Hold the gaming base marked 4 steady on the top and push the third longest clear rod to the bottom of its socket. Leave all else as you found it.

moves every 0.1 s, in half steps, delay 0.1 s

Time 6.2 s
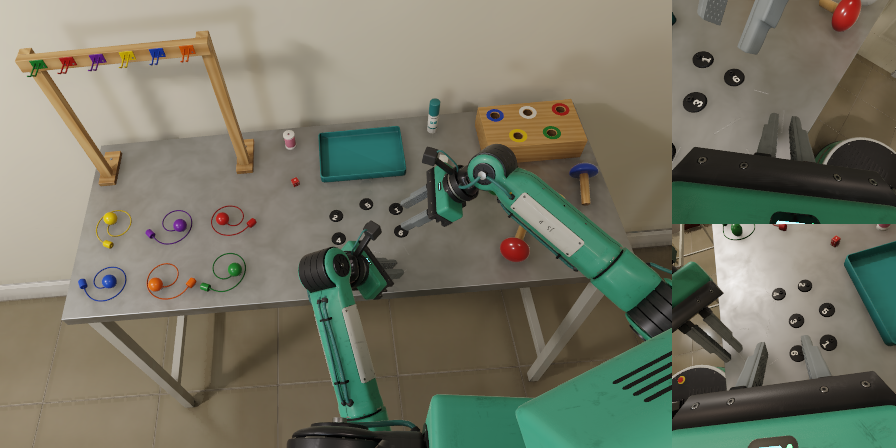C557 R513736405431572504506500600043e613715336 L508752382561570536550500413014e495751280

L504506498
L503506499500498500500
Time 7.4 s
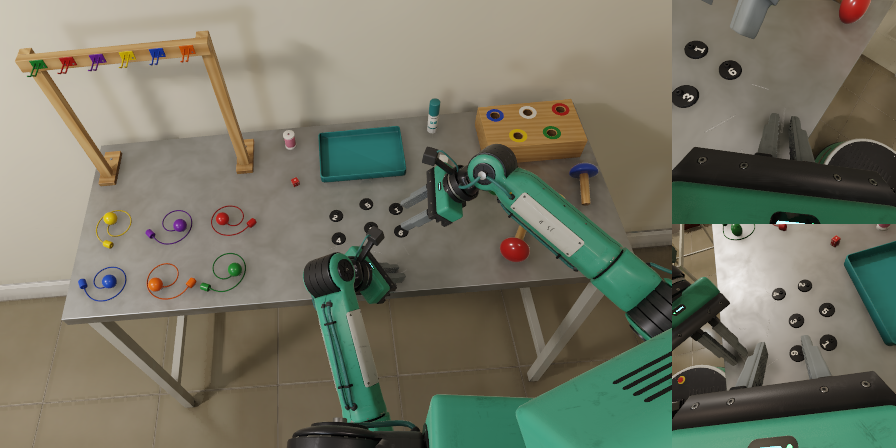C557 R513736405431572504506500600043e613715336 L509757382560571536552500414014e496751277

L501502498
L501498498
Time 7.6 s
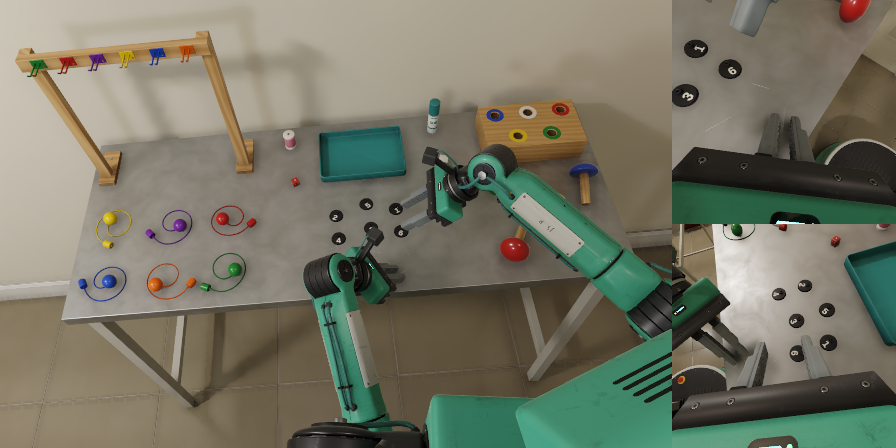C557 R513736405431572504506500600043e613715336 L509757382560571537552500414013e496751277

hold
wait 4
L501498498500500500486
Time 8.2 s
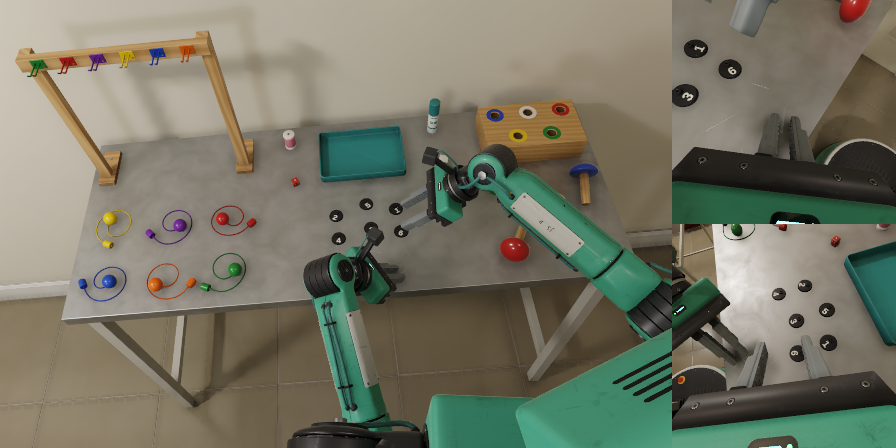C557 R513736405431572504506500600043e613715336 L509757382560571536552500415014e496751277

hold
hold
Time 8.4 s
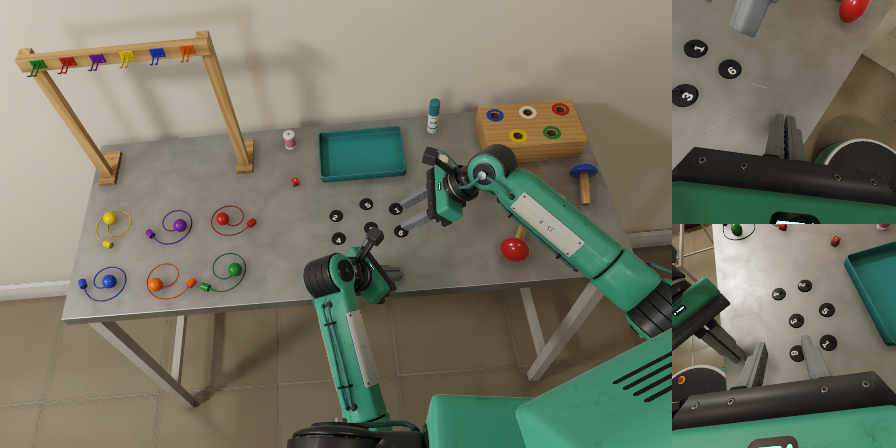C557 R513736405431572504506500600043e613715336 L509757382560571536552500415002e496751277

hold
hold
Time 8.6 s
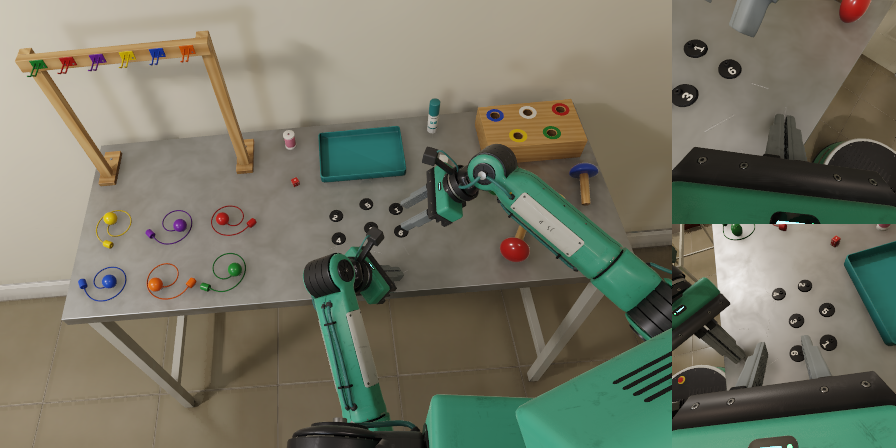C557 R513736405431572504506500600043e613715336 L509757382560571536552500415002e496751277

hold
R501498498500500500473 L500488500
L498476499502502501500
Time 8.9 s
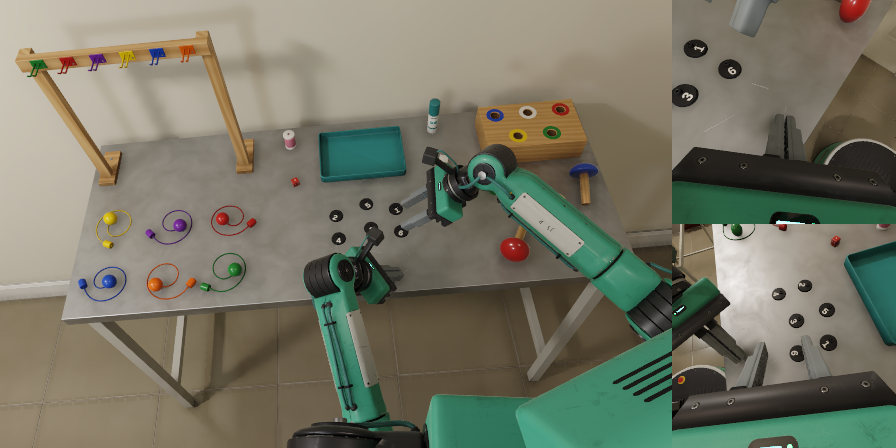C557 R513736405431572504506500600043e613715336 L509757382560571536552500415002e496751277

L493466500512516507500
L489460503522532513500
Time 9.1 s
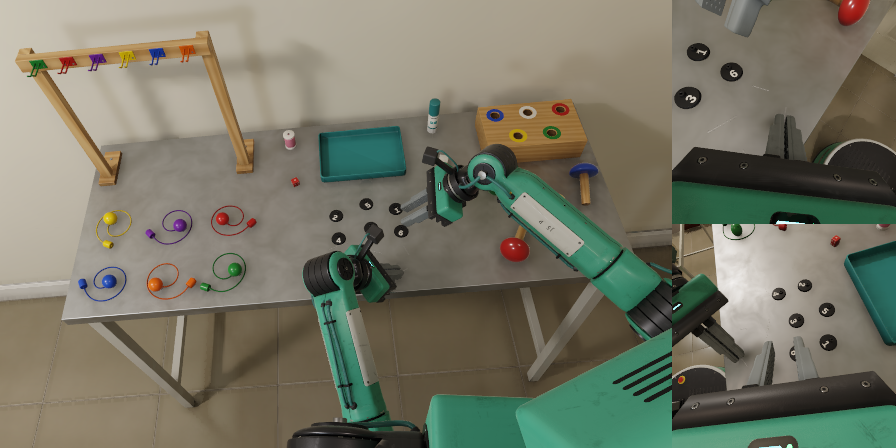C557 R513736405431572504506500600025e613715336 L509756382560571536552500414002e496751278

L482460508533548519500
L473464510542558523500
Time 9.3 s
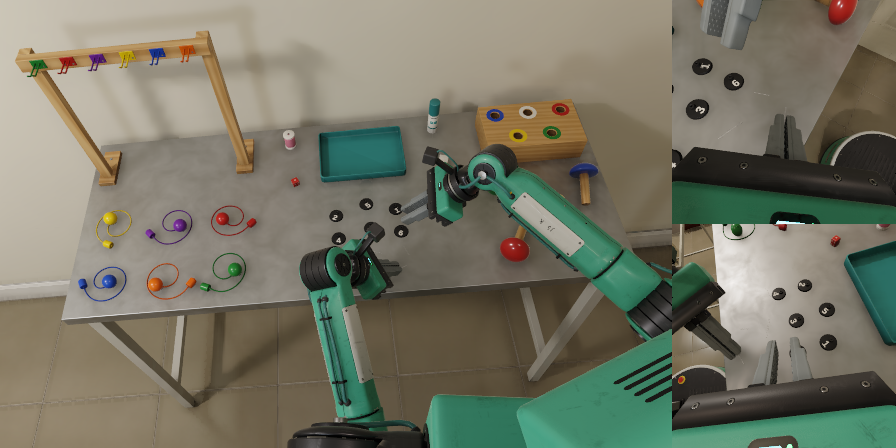C557 R513736405431572504506500600016e613715336 L507751383561571535541509409002e491751281

R499498497 L468468511547562523500
R497498498 L466472510547562523500
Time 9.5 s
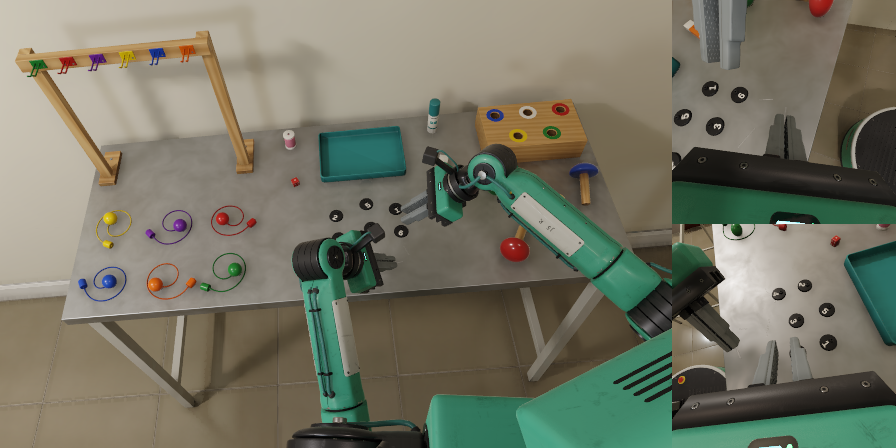C557 R513736405431572504506500600016e613715336 L505747384562571533520527406002e482751284

R492498498 L465478512547564523500
R485500498 L463482515546564520500
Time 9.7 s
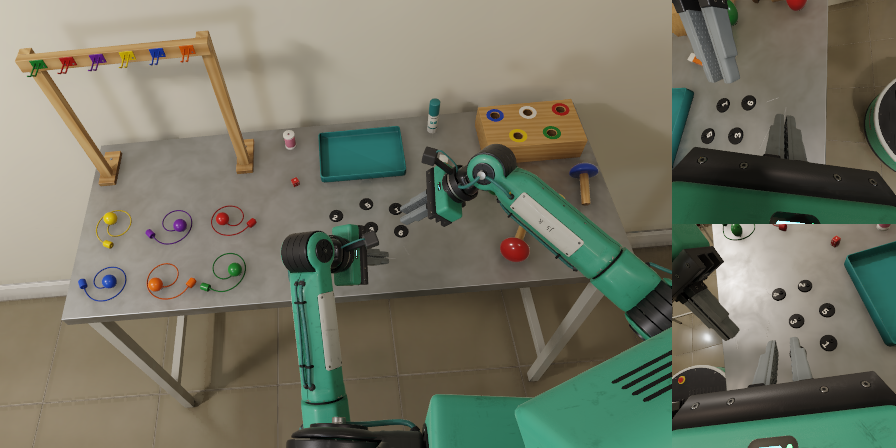C557 R512736405431572504506500600016e613715336 L501744385563571531495543410002e472750287

R477502500 L460486516546562520500
R471504502 L459490518548562521500
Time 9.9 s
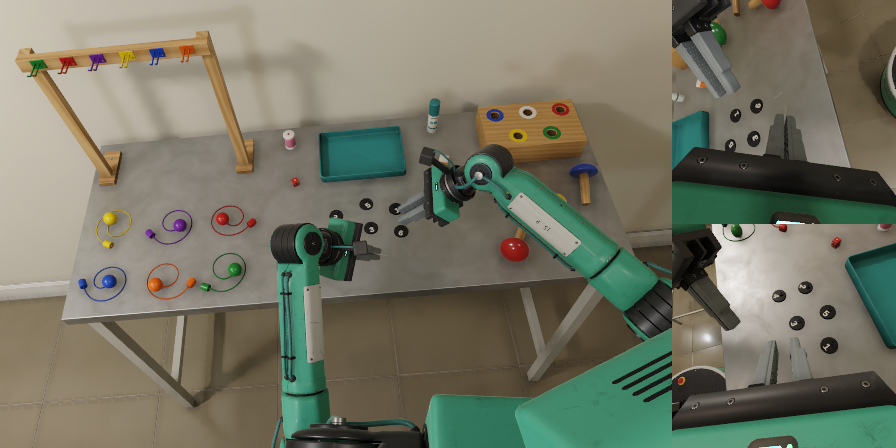C557 R511736405431572504506500600016e611715336 L497742387564571528471557423002e463747290

R468508500 L459492518547562518500
R463510499 L459494518548564517500e445472526
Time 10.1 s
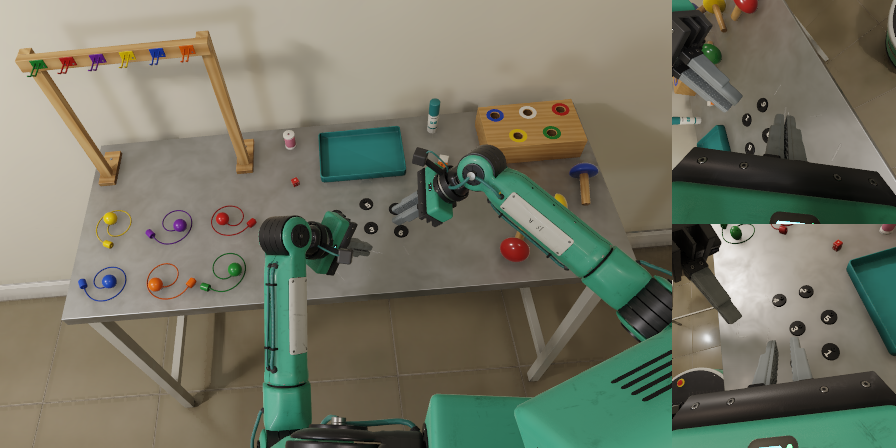C557 R507737406431572504506500600016e609714337 L492742389565572526450566443002e455745292

R460516502 L458496520548562517500
R455518501 L460498521548562517500
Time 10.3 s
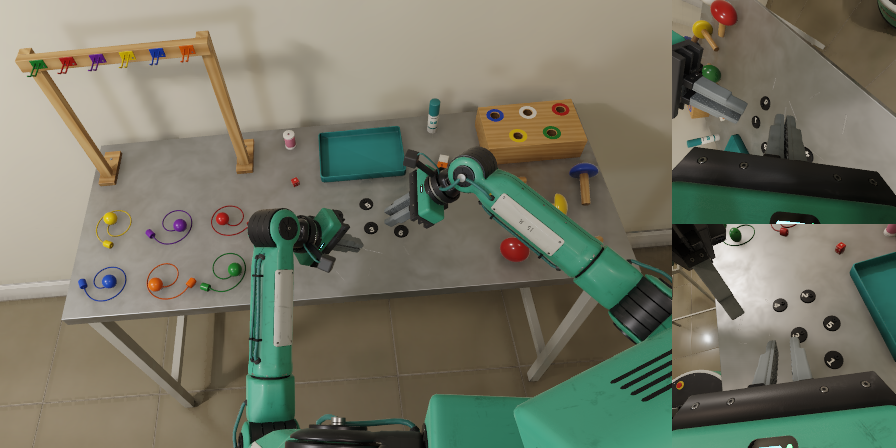C557 R503738406431572504506500600016e605713337 L487741391566571523436570469002e448742294

R452522502 L462500522551562516500
R452524502 L462502522550562513500
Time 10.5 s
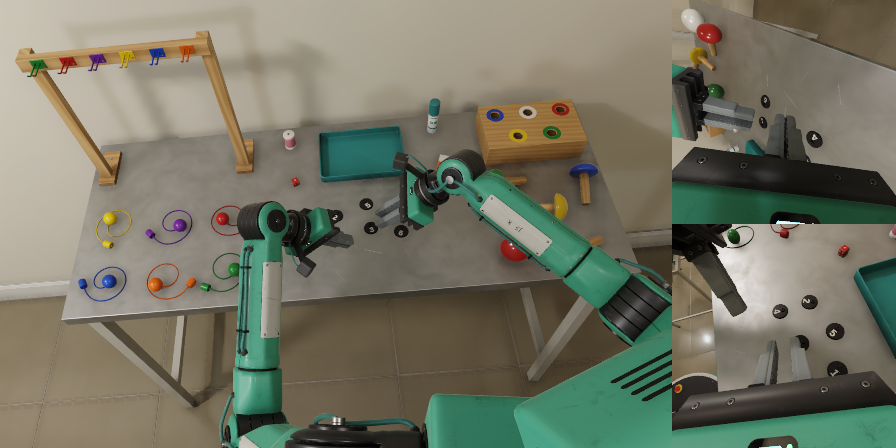C557 R498741406431572504506500600016e601713338 L483741394567571520427569497002e443738297

R458524501 L463502523550562513500
R460524502 L465504524550564513500
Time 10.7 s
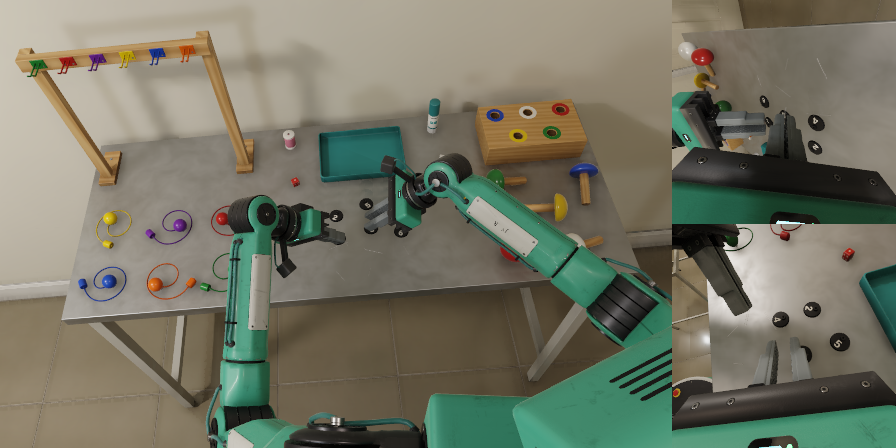C557 R494743407431572504506501600016e595711338 L480741396568571519426565519002e438735299

R464524502 L470506524550562513500
R469522501 L472510523551562512500e486476531
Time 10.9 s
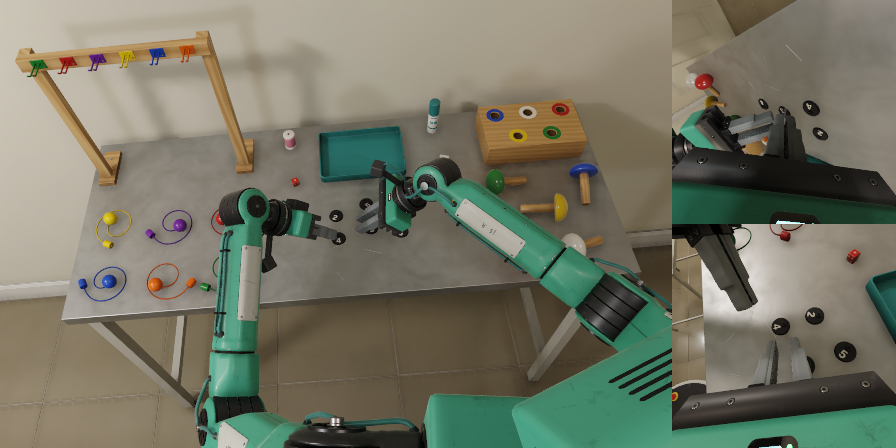C557 R488746407431572504506500600016e591710338 L475742399568571515434552554002e434732302

R478518498 L478512522552564510500e493480531
R485514498 L483512520550564509500
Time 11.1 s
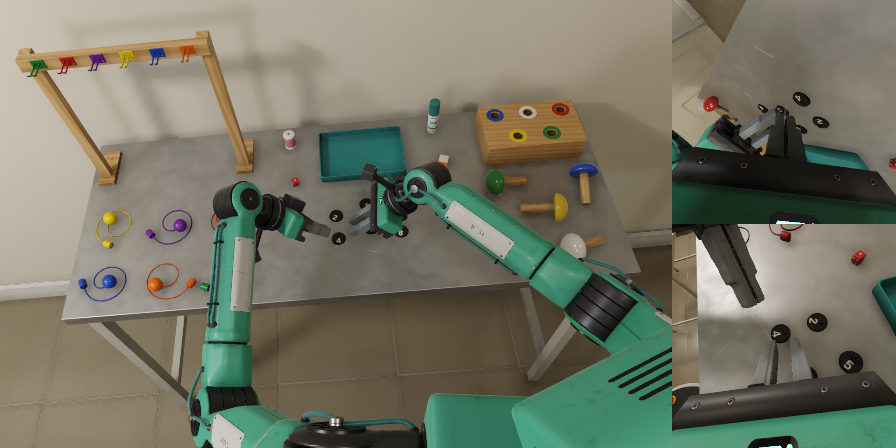C557 R484749408431572504506500600016e587709337 L471744402569572513447537576002e432729305

R494508499 L491512516544554508500
R497502498 L497512512536542505500
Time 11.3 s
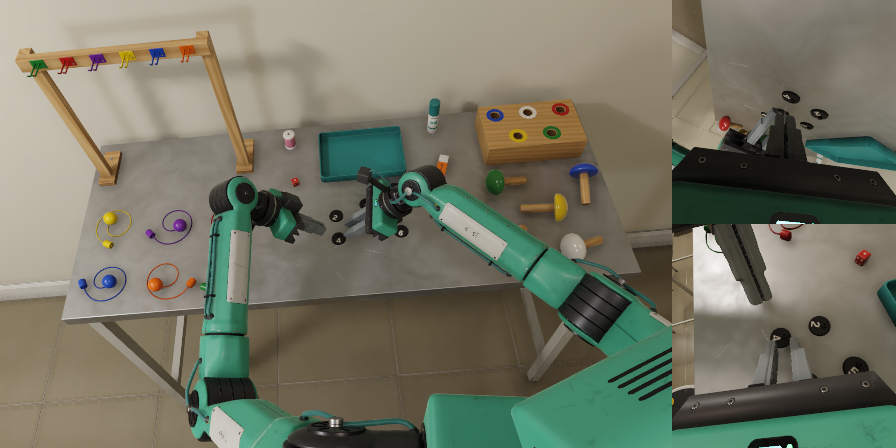C557 R483751407431572504506500600016e584709337 L470745404569571511462524589002e432727308

R499500497 L503512506523526504500
L505510503511512502500
